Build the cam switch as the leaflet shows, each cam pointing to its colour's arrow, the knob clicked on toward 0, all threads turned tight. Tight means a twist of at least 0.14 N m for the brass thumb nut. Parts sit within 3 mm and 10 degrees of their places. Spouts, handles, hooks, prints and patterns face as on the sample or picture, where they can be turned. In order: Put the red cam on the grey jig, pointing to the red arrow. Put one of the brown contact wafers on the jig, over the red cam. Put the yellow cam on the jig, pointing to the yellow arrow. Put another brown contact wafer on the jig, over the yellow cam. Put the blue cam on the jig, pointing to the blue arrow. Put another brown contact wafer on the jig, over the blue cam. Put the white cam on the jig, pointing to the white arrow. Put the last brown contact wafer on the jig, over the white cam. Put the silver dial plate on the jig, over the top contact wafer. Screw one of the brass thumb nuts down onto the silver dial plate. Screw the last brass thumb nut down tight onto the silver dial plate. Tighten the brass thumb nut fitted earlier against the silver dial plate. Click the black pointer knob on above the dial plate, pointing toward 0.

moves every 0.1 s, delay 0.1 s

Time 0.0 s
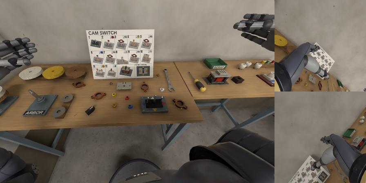C548 R579516341431504572572500569096t515488623i521606624m504606625r487607622l472604602e626582258 L420529320585500553552509415096t515512623i521394624m504394625r487393622l472396602e397610253 E481548

hold
R500498500 L500497500
R500491500e500491500 L500491500e500491500
R500483500e500483499 L500484500e501483499
R499477499e500477501 L500477499e500478500
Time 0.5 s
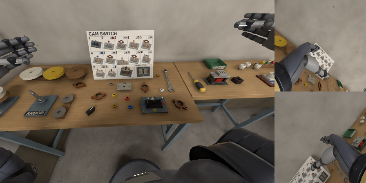C548 R579516341431504572572500569096t515488623i521606624m504606625r487607622l472604602e626582258 L420528320585500553552509415096t515512623i521394624m504394625r487393622l472396602e396609253 E481548

R500473499e502475504 L500473499e497474503
R500474500e501475503 L500474500e497475503
R500478501e500478500 L500479501e499478500
R500480500e500480500 L500480500e500480499
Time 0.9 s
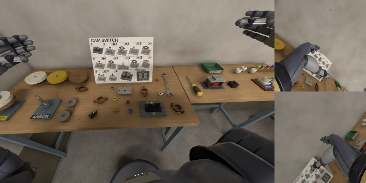C548 R579514341431504572572500569096t515488623i521606624m504606625r487607622l472604602e626581259 L420527320585500553552509415096t515512623i521394624m504394625r487393622l472396602e395608254 E481548

R500481499e500481499 L500480499e501481500
R500482499e499482498 L500482499e502482499
R500487500e498486495 L500487500e505486496
Le504494496
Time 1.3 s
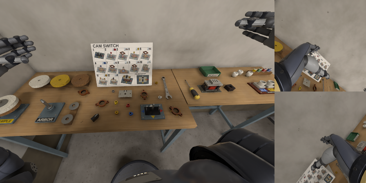C548 R579515341431504572572500569096t515488623i521606624m504606625r487607622l472604602e626582259 L420527320585500553552509415096t515512623i521394624m504394625r487393622l472396602e396610254 E481548

hold
hold
hold
hold
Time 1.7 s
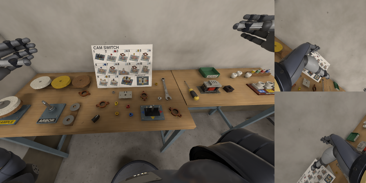C548 R579517341431504572572500569096t515488623i521606624m504606625r487607622l472604602e626582257 L420529320585500553552509415096t515512623i521394624m504394625r487393622l472396602e397610252 E481548

B500500499
B500500491
B500500477
R501500500 B500500462
R502500499 L502499501 B500500449
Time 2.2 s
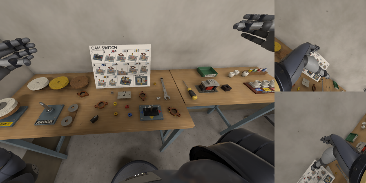C548 R579516341431504572572500569096t515488623i521606624m504606625r487607622l472604602e626582256 L420529320585500553552509415096t515512623i521394624m504394625r487393622l472396602e397610254 E481548

R503500499 B500500439
B500500431
L501500500 B500500428
R500499499 B500500428
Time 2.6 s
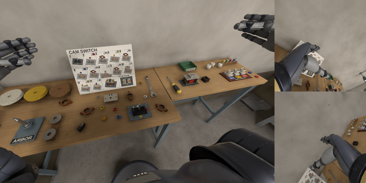C548 R579517341431504572572500569096t515488623i521606624m504606625r487607622l472604602e626583254 L420529320585500553552509415096t515512623i521394624m504394625r487393622l472396602e398610256 E481548

B500500431
B500500437
B500500446
R499500500 L499500499 B500500458
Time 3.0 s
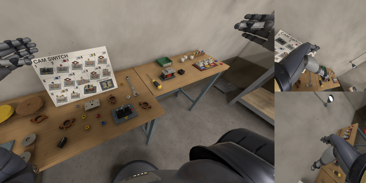C548 R579516341431504572572500569096t515488623i521606624m504606625r487607622l472604602e625583257 L421529320585500552552509415096t515512623i521394624m504394625r487393622l472396602e397610253 E481548

L498500499 B500500473
R498500501 B500500488
R497499501 L498500499
hold
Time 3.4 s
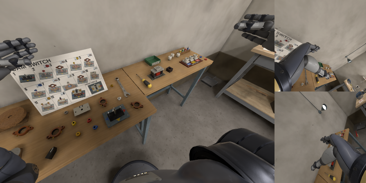C548 R579517341431504572572500569096t515488623i521606624m504606625r487607622l472604602e625583257 L420529320585500553552509415096t515512623i521394624m504394625r487393622l472396602e396610253 E481548

hold
hold
hold
E505501
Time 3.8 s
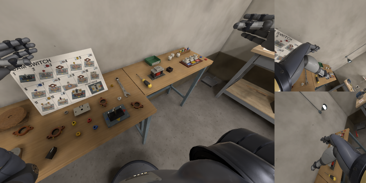C548 R579516341431504572572500569096t515488623i521606624m504606625r487607622l472604602e626582258 L420529320585500553552509415096t515512623i521394624m504394625r487393622l472396602e397610253 E481548

E526507
E558515
E588522
E603526
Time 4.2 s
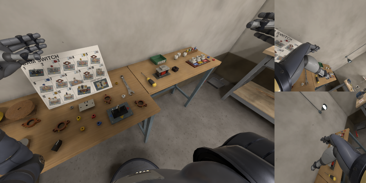C549 R585516337435504576576500565096t515488623i521606624m504606625r487607622l472604602e627582251 L425528324588500548548509412096t515512623i521394624m504394625r487393622l472396602e398610258 E485549

E598524
E573518
hold
hold
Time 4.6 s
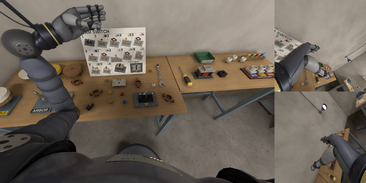C555 R621514291474504596597500526096t515488623i521606624m504606625r487607622l472604602e622580195 L472527348600500505505509401096t515512623i521394624m504394625r487393622l472396602e419608301 E510555

hold
hold
hold
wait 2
L500508499507500504500t500492501i500508501m500508500r500509500l500506503
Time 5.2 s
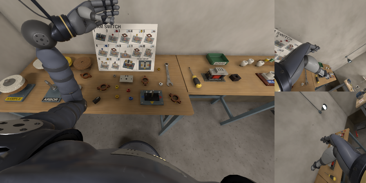C556 R624514283480504598598500520096t515488623i521606624m504606625r487607622l472604602e619580188 L479526350600500499499509400096t515512623i521394624m504394625r487393622l472396602e423608306 E514556

L501516499515501509500t500489501i500512501m500512500r500512500l500509505
L501525498521502513500t500487501i500513501m500512500r500512500
L502530498526504515500t500488500i500511500m500512500r500512500l501506503
L503533497529506517500t500488500i500511500m500512500r500512500l501509503
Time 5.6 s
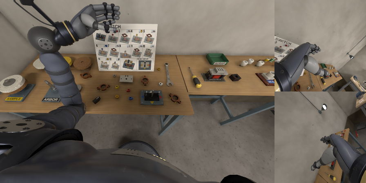C556 R624514283480504598598500520096t515488623i521606624m504606625r487607622l472604602e619580188 L479533350599512498495528404080t515501624i521407626m504405625r488405622l472404606e421611301 E514556

L503534497529507518500t500488500i500510500m500512500r500512500l500510502e496510482
L503534498529509518500t500488500i500511500m500512500r500512500l500513501e497507487
L503534498528511518500t500490500i500512500m500512500r500512500e496503492
L503534498527514518500t500492500i500505500m500505500r500505500
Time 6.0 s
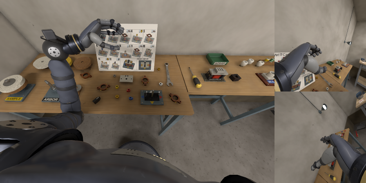C556 R624514283480504598598500520096t515488623i521606624m504606625r487607622l472604602e619580188 L480549349593538498474561425051t515486625i521420626m504420625r488420622l473418611e419616293 E514556

L503534497526515518500t500498500i500504500m500504500r500504500
L503534497525517518500t500497500l500503500
L504534497524518518500t500495499i500506499m500503499l500505500
L504534498522520517500t500498500i500501500m500501500l500502500
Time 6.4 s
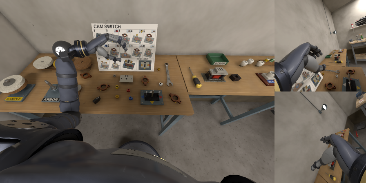C556 R624514283480504598598500520096t515488623i521606624m504606625r487607622l472604602e619580188 L481565347579561498443573462037t515480625i521428626m504428625r488428622l473422609e416614293 E514556

L504534498521521518500l500502500
L504534498520523518500i500498500e499488517
L504534498518524518500
L504534498516525518500
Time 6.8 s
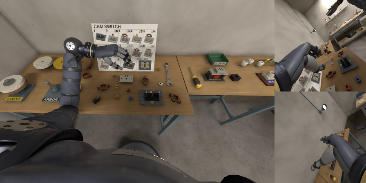C556 R624514283480504598598500520096t515488623i521606624m504606625r487607622l472604602e619580188 L482580346560580499420560506033t515477624i521429626m504429625r488428622l473426609e414610298 E514556

L505534497514526518500e497482520
L505534497512527517500e490475522
L505534498511527517500e487469523
L504535498509528518500e493468525
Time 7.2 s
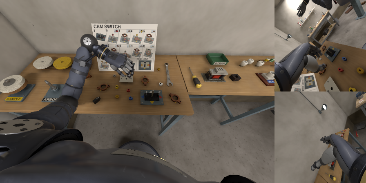C556 R624514283480504598598500520096t515488623i521606624m504606625r487607622l472604602e619580188 L484596345536593499419532549034t515478625i521429625m504429625r488428622l473426609e413602307 E514556

L504535497507528518500e502470526
L505534497505527516500e509472525
L505530498503525514500e513475522
L502523498501517510500e511483515
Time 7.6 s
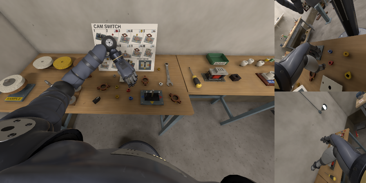C556 R624514283480504598598500520096t515488623i521606624m504606625r487607622l472604602e619580188 L484610344513599500438508578034t515478625i521429625m504429625r488428622l473426609e413589318 E514556

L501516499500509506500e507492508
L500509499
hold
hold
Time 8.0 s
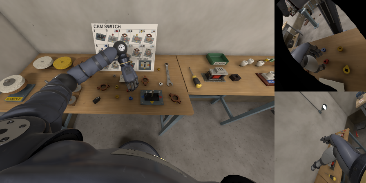C556 R624514283480504598598500520096t515488623i521606624m504606625r487607622l472604602e619580188 L485619344500600500457500590034t515478625i521429625m504429625r488428622l473426609e416584322 E514556

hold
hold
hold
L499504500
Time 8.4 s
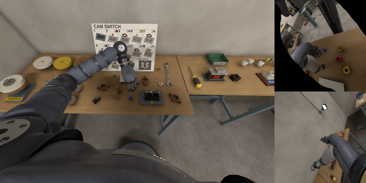C556 R624514283480504598598500520096t515488623i521606624m504606625r487607622l472604602e619580188 L485619344500600500456500590034t515478625i521429625m504429625r488428622l473426609e416584322 E514556

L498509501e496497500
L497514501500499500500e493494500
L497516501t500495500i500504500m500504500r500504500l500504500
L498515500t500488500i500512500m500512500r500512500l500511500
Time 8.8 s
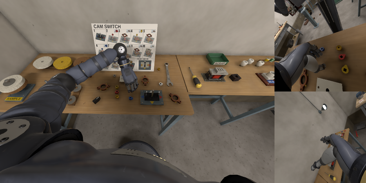C556 R624514283480504598598500520096t515488623i521606624m504606625r487607622l472604602e619580188 L484623344500600500456500590034t515478625i521429625m504429625r488428622l473426609e415583322 E514556

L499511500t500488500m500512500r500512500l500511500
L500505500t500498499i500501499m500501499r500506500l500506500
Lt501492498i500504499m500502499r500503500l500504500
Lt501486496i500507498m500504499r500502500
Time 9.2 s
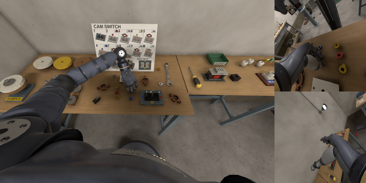C556 R624514283480504598598500520096t515488623i521606624m504606625r487607622l472604602e619580188 L483627344500600500455500590013t515468625i521439625m504439625r488440622l472437610e414585321 E514556

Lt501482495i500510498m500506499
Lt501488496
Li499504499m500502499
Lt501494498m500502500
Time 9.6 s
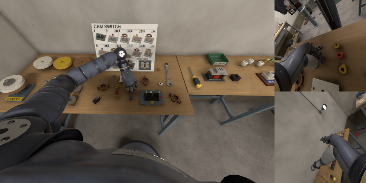C556 R624514283480504598598500520096t515488623i521606624m504606625r487607622l472604602e619580188 L483628344500600500456500590000t516454621i521444624m504443624r488442622l472440610e414585321 E514556

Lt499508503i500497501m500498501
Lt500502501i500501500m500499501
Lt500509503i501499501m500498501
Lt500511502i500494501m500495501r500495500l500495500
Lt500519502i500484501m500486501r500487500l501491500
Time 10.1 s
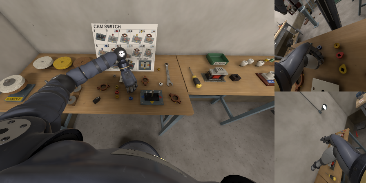C556 R624514283480504598598500520096t515488623i521606624m504606625r487607622l472604602e619580188 L483627344500600500456500590000t515458623i521444625m504443625r488442622l472440610e414585321 E514556

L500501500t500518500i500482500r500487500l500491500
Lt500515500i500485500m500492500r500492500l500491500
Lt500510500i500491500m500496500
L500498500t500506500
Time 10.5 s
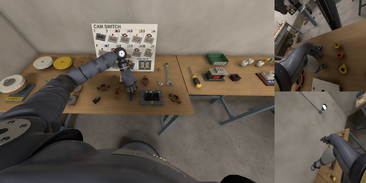C556 R624514283480504598598500520096t515488623i521606624m504606625r487607622l472604602e619580188 L483627344500600500456500590035t515478624i521426625m504431625r487429622l472429610e414585321 E514556

L500494500i500498500
L500489500t500493500i500502500m500501500
L500485500t501484498i500507499m500504499
L500483500t500496500i500504500m500501500
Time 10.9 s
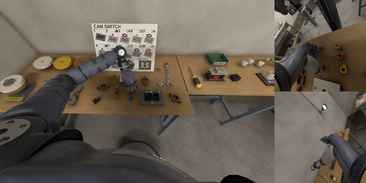C556 R624514283480504598598500520096t515488623i521606624m504606625r487607622l472604602e619580188 L484625344500600500456500590042t515482624i521422625m504428625r487428622l472426610e414584322 E514556

L500484500i500504500m500499500
L500488500
L500492500
hold
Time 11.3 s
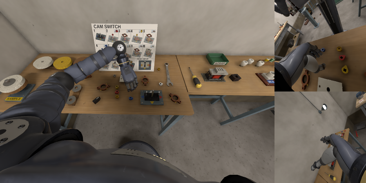C556 R624514283480504598598500520096t515488623i521606624m504606625r487607622l472604602e619580188 L484618344500600500456500590034t515477624i521428625m504429625r487428622l472426610e414582323 E514556

L499499500
hold
L500500500
hold
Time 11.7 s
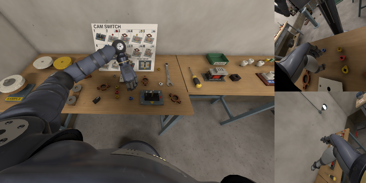C556 R624514283480504598598500520096t515488623i521606624m504606625r487607622l472604602e619580188 L484617344500600500456500590034t515478624i521429625m504429625r487428622l472426610e414581323 E514556

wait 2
L499495500500497500500t500503500i500497500m500497500r500497500l500497500
L497489500500494500500
L493488499500485500500
L489491497500475500500
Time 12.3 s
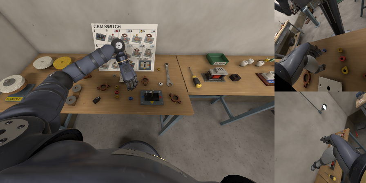C556 R624514283480504598598500520096t515488623i521606624m504606625r487607622l472604602e619580188 L483615344500600500452500588038t515480624i521426625m504426625r487426622l472424610e413581323 E514556

L484493496500469500500
L481495495500466500500e458492475
L480497496500465500500
L481499496500465500500
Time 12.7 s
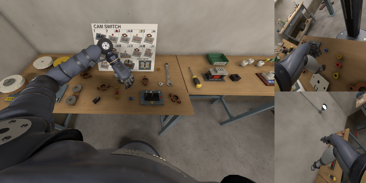C556 R624514283480504598598500520096t515488623i521606624m504606625r487607622l472604602e619580188 L477612343500600500419500559040t515481624i521426625m504426625r487425622l472423610e398579314 E514556

L481502495500465500500
L482505496500465499500
L484507497500467499500
L488509497500471500500
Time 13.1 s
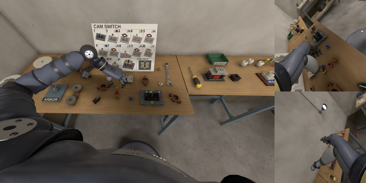C556 R624514283480504598598500520096t515488623i521606624m504606625r487607622l472604602e619580188 L469613341500600500400500510040t515481624i521426625m504426625r487425622l472423610e382573301 E514556

L493510498500481500500
L498510499500490500500
L500506500500496500500
hold
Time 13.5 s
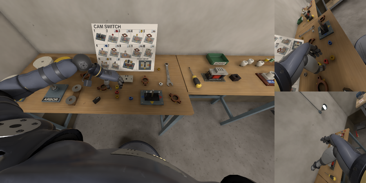C556 R624514283480504598598500520096t515488623i521606624m504606625r487607622l472604602e619580188 L465617340500600500402500479040t515481624i521426625m504426625r487425622l472423610e375569294 E514556

hold
L500500500
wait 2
L500504500
L500508500
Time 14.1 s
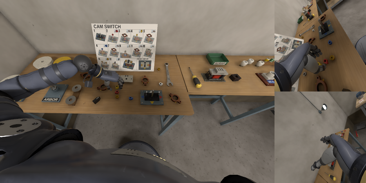C556 R624514283480504598598500520096t515488623i521606624m504606625r487607622l472604602e619580188 L465617340500600500402500478040t515481624i521426625m504426625r487425622l472423610e375569293 E514556

L500513499
L500516499
L500517500
L500515500t500496500i500503500m500504500r500505500l500502499
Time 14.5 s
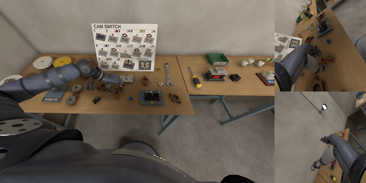C556 R624514283480504598598500520096t515488623i521606624m504606625r487607622l472604602e619580188 L465623340500600500402500478040t515481624i521426625m504426625r487425622l472423610e376571293 E514556

L500511500t500488500i500511500m500512500r500513500l500510499
L500507500i500511500m500512500r500513500l500511500
Lt500489500i500511500m500512500l500512500
Lt500494500i500504500m500502500r500505500l500505500
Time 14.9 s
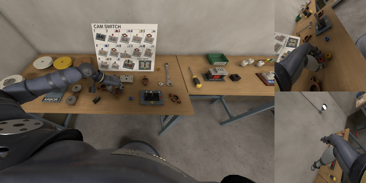C556 R624514283480504598598500520096t515488623i521606624m504606625r487607622l472604602e619580188 L465627340500600500402500478021t515472625i521436625m504436626r487438622l472433609e376573293 E514556

Lt500502499i500502500m500499499l500505500
Lt501493498i500502499m500503499r500504500l500504500
Lt501487496i500506498m500506498
Lt502481495i500508498m500507498
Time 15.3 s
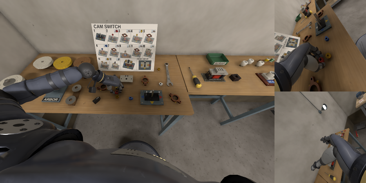C556 R624514283480504598598500520096t515488623i521606624m504606625r487607622l472604602e619580188 L465627340500600500402500478019t515472624i521438625m504437626r487442622l472440609e376573293 E514556

hold
Lt501483495i499508497m501507498l500501500
hold
hold
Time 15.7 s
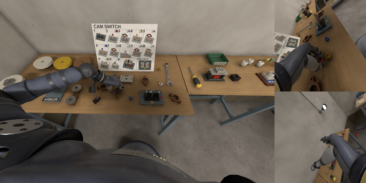C556 R624514283480504598598500520096t515488623i521606624m504606625r487607622l472604602e619580188 L465627340500600500402500479017t516470624i521438625m504438626r487444622l472442609e376573293 E514556

L499493499
L499483499
L499471500
L497463500
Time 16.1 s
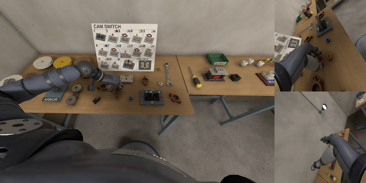C556 R624514283480504598598500520096t515488623i521606624m504606625r487607622l472604602e619580188 L465622340500600500402500478017t516470624i521438625m504437626r487444622l472442609e376571293 E514556

L486465498500496500500
L471472496500492500500
L455482493500489500500t500485496
L444491491499488500500
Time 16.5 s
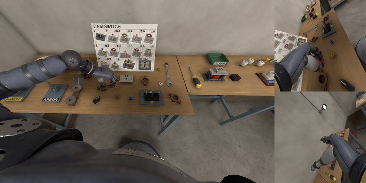C556 R624514283480504598598500520096t515488623i521606624m504606625r487607622l472604602e619580187 L459610339500600500404500473017t516470624i521438625m504437626r487444622l472442609e371561288 E514556

L440501490499487500500e487431454
L441510491500487500500e495442458
L447520493500487500500
L456529494500488500500
